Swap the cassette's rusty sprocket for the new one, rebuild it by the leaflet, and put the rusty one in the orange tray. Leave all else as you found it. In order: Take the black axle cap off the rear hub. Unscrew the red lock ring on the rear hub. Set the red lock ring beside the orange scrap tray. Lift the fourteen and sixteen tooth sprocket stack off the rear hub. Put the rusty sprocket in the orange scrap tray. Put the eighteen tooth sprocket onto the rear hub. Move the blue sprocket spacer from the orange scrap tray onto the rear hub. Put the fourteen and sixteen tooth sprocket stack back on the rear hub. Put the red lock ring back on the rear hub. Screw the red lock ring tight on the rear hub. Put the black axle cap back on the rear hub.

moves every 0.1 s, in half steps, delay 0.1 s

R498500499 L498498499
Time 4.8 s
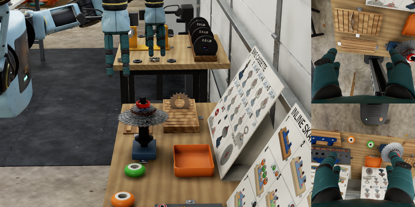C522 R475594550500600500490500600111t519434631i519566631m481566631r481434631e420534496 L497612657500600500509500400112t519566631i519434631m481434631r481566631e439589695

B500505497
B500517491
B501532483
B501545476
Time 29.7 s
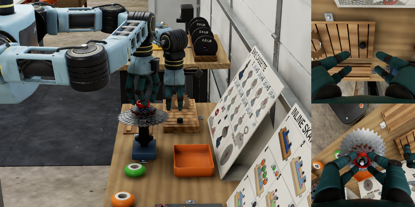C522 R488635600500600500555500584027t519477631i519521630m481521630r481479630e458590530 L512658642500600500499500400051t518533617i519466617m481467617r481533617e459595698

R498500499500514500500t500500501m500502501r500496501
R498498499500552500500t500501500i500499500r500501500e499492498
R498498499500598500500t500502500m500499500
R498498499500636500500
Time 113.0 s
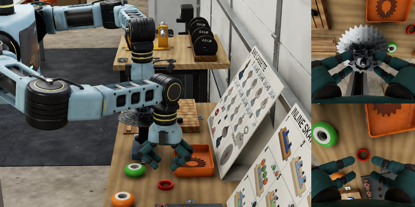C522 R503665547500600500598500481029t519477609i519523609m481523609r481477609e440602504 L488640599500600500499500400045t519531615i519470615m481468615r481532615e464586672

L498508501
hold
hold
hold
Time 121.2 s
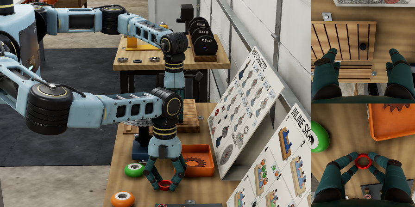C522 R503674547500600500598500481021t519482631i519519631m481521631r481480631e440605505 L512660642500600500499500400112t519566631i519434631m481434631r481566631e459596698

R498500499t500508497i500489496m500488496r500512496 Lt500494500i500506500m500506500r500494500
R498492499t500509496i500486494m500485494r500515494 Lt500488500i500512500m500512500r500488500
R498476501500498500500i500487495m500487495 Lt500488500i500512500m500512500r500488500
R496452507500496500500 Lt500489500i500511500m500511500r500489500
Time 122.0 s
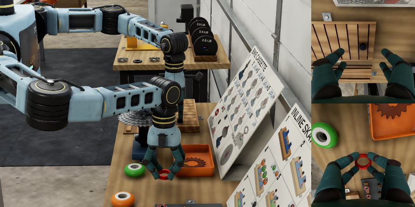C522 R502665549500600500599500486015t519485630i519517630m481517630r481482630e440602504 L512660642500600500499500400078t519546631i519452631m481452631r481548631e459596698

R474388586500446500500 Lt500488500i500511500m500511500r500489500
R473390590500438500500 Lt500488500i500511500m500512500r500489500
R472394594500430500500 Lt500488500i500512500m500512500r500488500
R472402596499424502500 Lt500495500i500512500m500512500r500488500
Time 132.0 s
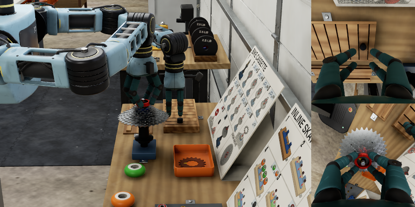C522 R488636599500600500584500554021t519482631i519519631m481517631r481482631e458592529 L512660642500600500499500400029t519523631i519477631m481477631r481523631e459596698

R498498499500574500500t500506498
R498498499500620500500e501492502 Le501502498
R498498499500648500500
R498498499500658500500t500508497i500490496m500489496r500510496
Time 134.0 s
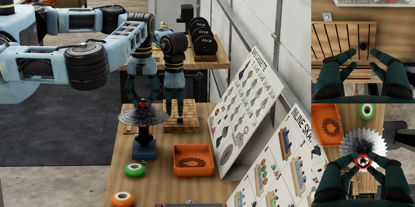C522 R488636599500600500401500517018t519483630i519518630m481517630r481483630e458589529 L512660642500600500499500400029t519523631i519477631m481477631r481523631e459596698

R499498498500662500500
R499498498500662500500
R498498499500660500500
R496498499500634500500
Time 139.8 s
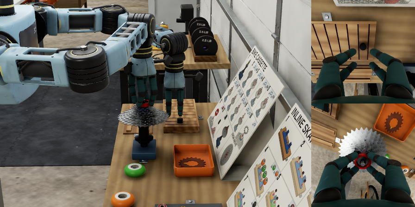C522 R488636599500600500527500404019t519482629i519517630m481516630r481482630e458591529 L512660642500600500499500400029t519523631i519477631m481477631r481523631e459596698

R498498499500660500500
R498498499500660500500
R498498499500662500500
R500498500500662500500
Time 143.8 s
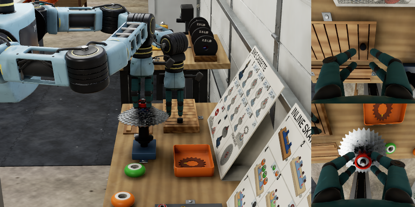C522 R488636599500600500494500400035t519474631i519526631m481526631r481474631e458591529 L512660642500600500499500400029t519523631i519477631m481477631r481523631e459595697

R498498499502342501500
R498500499502342501500
R498500499500342500500
R498500499500342500500
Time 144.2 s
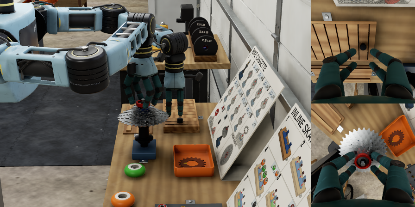C522 R488636599500600500581500441035t519474631i519526631m481526631r481474631e458591529 L512660642500600500499500400029t519523631i519477631m481477631r481523631e459595697

R496498499500342500500
R496498499500348500500t500506500i500495500m500494500r500506500
R496500499500384500500t500510500m500490500r500510500
R498500499500426500500t500505500i500495500m500495500r500507500
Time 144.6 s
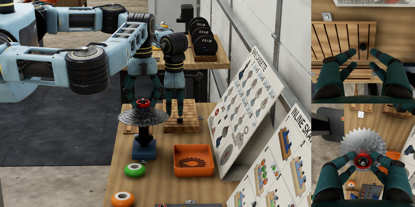C522 R488636599500600500597500524034t519475631i519525631m481525631r481474631e458591529 L512660642500600500499500400029t519523631i519477631m481477631r481523631e459595697

Rt500505500i500495500m500495500r500505500
Rt500499500i500495500m500501500r500501500
Rt499501500i500499500m500498500r500502500
Rt499505499i500494498m500493498r500507498
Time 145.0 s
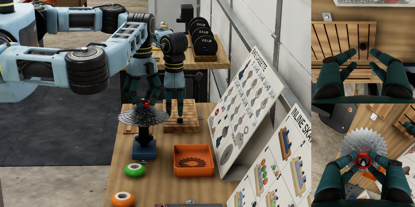C522 R488636599500600500585500553023t519481631i519520631m481520631r481481631e458591529 L512660642500600500499500400029t519523631i519477631m481477631r481523631e459595697

Rt500509497i500489496m500487496r500513496
Rt500511496i500486494m500485494r500515494
R498498499500526500500i500486495m500486495
R498498499500574500500
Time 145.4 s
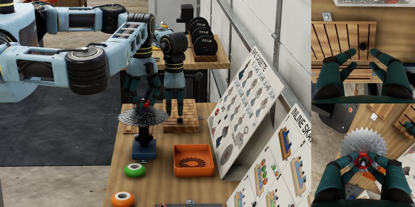C522 R488636599500600500585500553020t519483631i519519631m481517631r481483631e458592529 L512660642500600500499500400029t519523631i519477631m481477631r481523631e460595697

R498498499500620500500t499508497
R498498499500648500500
R498498499500658500500e500492500 Le501502498
R498498499500660500500
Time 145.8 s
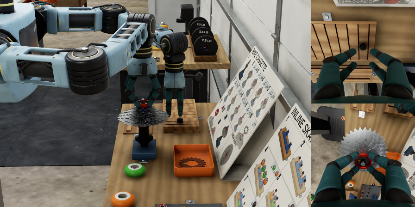C522 R488636599500600500600500505019t519483630i519518630m481517630r481483630e458592529 L512660642500600500499500400029t519523631i519477631m481477631r481523631e459595697

R498498499500660500500
R498498499500662500500
R498498499500662500500
R498498499498662499500
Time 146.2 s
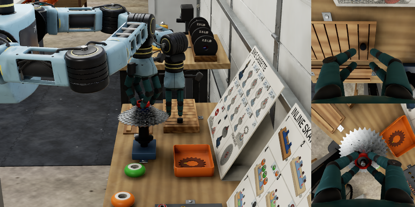C522 R488636599500600500567501425019t519483630i519518630m481517630r481483630e458591529 L512660642500600500499500400029t519523631i519477631m481477631r481523631e460595697

R498498499498662499500
R498498499498660499500
R499498498500660500500
R499498498501662498500
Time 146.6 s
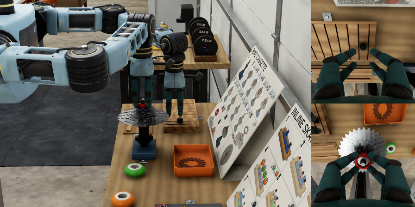C522 R488636599500600500494500400019t519483630i519518630m481517630r481483630e458590529 L512660642500600500499500400029t519523631i519477631m481477631r481523631e460595697

R499498498500662500500
R499498498498662499500
R499498498500662500500e501490504
R499496498500662500500
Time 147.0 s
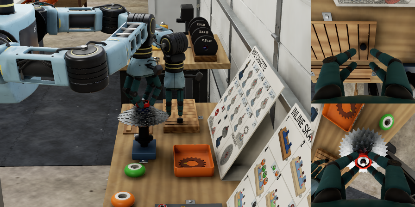C522 R488636599500600500412500452019t519483630i519518630m481517630r481483630e458591529 L512660642500600500499500400029t519523631i519477631m481477631r481523631e460595698

R499496498500662500500
R499496498500660500500
R496496499500660500500
R496496499500662500500
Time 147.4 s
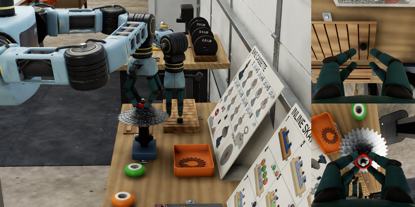C522 R488636599500600500408500538019t519483630i519518630m481517631r481483630e458589529 L512660642500600500499500400029t519523631i519477631m481477631r481523631e459596698

R496496499500662500500
R496496499500662500500
R496496499500634500500
R496496499500586500500
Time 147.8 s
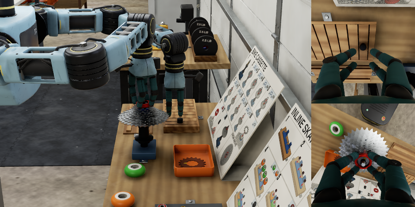C522 R488636599500600500472500596019t519483630i519518631m481517631r481483630e458588529 L512660642500600500499500400029t519523631i519477631m481477631r481523631e460596698

R498496499500542500500
hold
hold
hold
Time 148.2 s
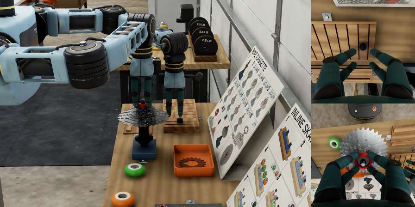C522 R488636599500600500510500600019t519483630i519518631m481517631r481483630e458588529 L512660642500600500499500400029t519523631i519477631m481477631r481523631e459596698

R498496499500498500500t500506499i500490497m500490497r500510497
R498496499500496500500t500502499i500497499m500497499r500503499
R496496499500494500500t500499500i500501500m500501500r500499500
R496496499500486500500t500497500i500503500m500503500r500497500
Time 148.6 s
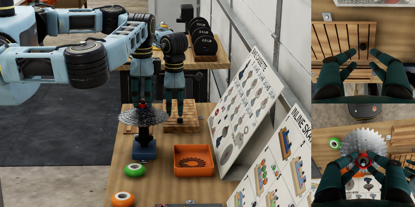C522 R488636599500600500509500600020t519483631i519519631m481518631r481483631e458588529 L512660642500600500499500400029t519523631i519477631m481477631r481523631e459596698

R496498499500450500500t500495500i500505500m500505500r500495500
R498498499500408500500t499493500i500507500m500507500r500492500
R498500499500374500500t499493500m500507500
R498500499500360500500t500496500i500503500m500505500r500496500
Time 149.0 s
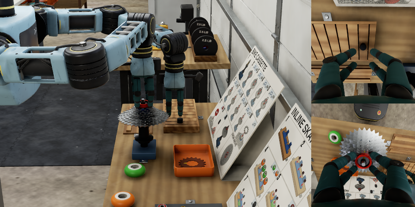C522 R488636599500600500479500598032t519476631i519525631m481524631r481477631e458588529 L512660642500600500499500400029t519523631i519477631m481477631r481523631e459596698

R498500499500356500500m500502500
R498500501500354500500
R498498501500354500500m500499500
R496498501500352500500
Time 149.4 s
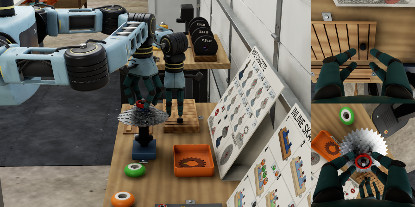C522 R488636599500600500421500561037t519474631i519527631m481527631r481474631e458589529 L512660642500600500499500400029t519523631i519477631m481477631r481523631e460596698

R496498499500354500500
R496500499500354500500
R498500499500354500500
R498500499501354498500
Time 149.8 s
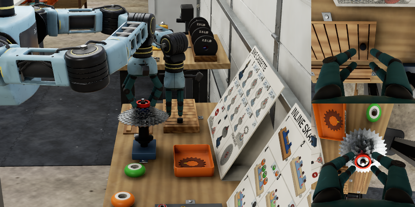C522 R488636599499600500403499475037t519474631i519527631m481526631r481474631e458590529 L512660642500600500499500400029t519523631i519477631m481477631r481523631e460596698

R498498499501352498500
R498498499500352500500
R498498499500354500500
R498500499500354500500
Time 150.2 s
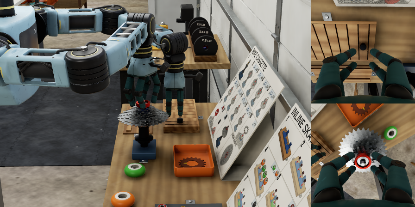C522 R488636599500600500453500412037t519474631i519527631m481526631r481474631e458591529 L512660642500600500499500400029t519523631i519477631m481477631r481523631e459596698

R498500499502354501500
R498500499502354501500
R498498499500354500500
R498498499500360500500t500505500i500494500m500494500r500506500
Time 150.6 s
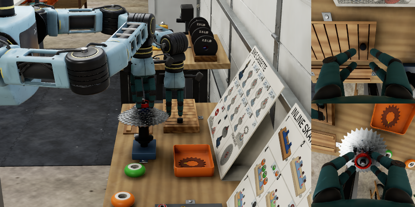C522 R488636599500600500531500405037t519474631i519527631m481526631r481474631e458592529 L512660642500600500499500400029t519523631i519477631m481477631r481523631e459596698

R496498499500392500500t500501500i500498500m500498500r500502500
R496500499500432500500t500504499i500493498m500493498r500507498
R498500499500468500500t500504500i500495500m500495500r500505500
R498500499
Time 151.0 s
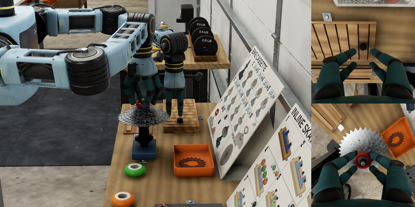C522 R488636599500600500578500437029t519477630i519522630m481522630r481478630e458592530 L512660642500600500499500400029t519523631i519477631m481477631r481523631e459596698

Ri500497501m500497501
Rt500504501i500496501m500501501r500498501
Rt499500500i500498500m500498500r500502500
Rt500504498i500493497m500492497r500508497
R498500499500526500500t500505498i500490496m500489496r500512496
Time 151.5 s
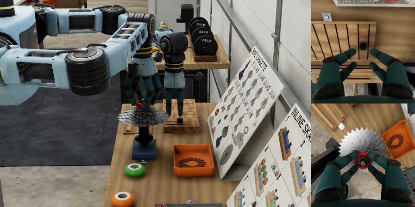C522 R488636599500600500580500440022t519480631i519519632m481519631r481480631e458592530 L512660642500600500499500400029t519523631i519477631m481477631r481523631e460596698

R498498499500572500500e499492498
R498498499500616500500t500505499i500491497
R498498499500642500500i500491497m500490497r500511497
R498498499501652498500t499506498i500489496m500489496r500512496
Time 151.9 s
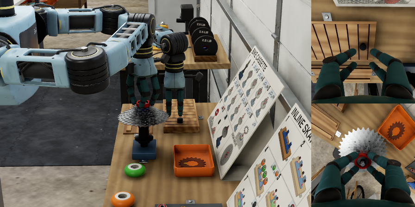C522 R488636599500600500558500419019t519482630i519517630m481517630r481482630e458591529 L512660642500600500499500400029t519523631i519477631m481477631r481523631e460596698

R498498499501654498500t499507497i500488495m500487495r500514495
R498498499500656500500
R498498499500656500500
R498498499500656500500t500506498i500488496r500513495
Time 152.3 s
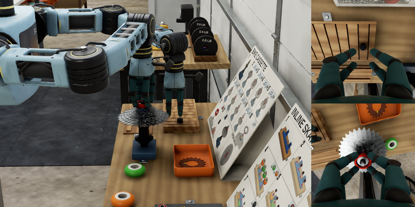C522 R488636599500600500468500405018t519482630i519517630m481517630r481482631e458591529 L512660642500600500499500400029t519523631i519477631m481477631r481523631e459596698

R498498499498656499500
R498496499498656499500
R498496499498656499500
R498498499500656500500
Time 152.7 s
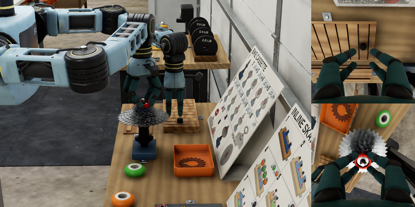C522 R488636599500600500407500463018t519482630i519517630m481517630r481482630e458591529 L512660642500600500499500400029t519523631i519477631m481477631r481523631e459596698

R498498499500656500500e499490498
R499498498500630500500
R499496498500584500500
hold
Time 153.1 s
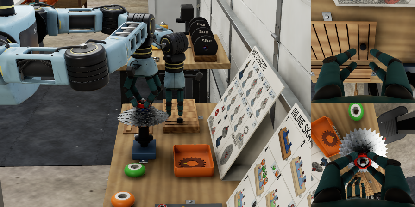C522 R488636599500600500409500542018t519482630i519517630m481517630r481483630e458590529 L512660642500600500499500400029t519523631i519477631m481477631r481523631e460596698

hold
hold
hold
R499498498500526500500t500507498i500485494m500485494r500516494
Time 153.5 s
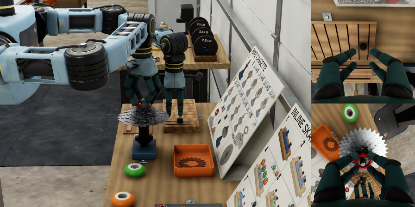C522 R488636599500600500414500551018t519482630i519517631m481517630r481483630e458589529 L512660642500600500499500400029t519523631i519477631m481477631r481523631e459596698

R499498498500552500500t500510497i500482492m500482493r500519492
R499498498500576500500i500481492m500481492
R499496498500584500500t499509497r500519492
R499496498500586500500
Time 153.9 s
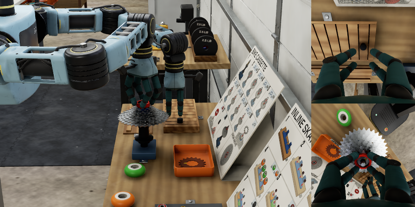C522 R488636599500600500431500573017t519484630i519517630m481517630r481483630e458589529 L512660642500600500499500400029t519523631i519477631m481477631r481523631e460596698

R498496499500582500500
R498498499500560500500
hold
hold
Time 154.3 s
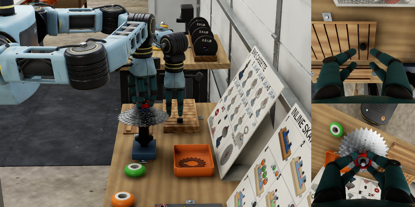C522 R488636599500600500465500594017t519482630i519516630m481517630r481484630e458589529 L512660642500600500499500400029t519523631i519477631m481477631r481523631e460596698

R497498497500506500500
hold
hold
hold
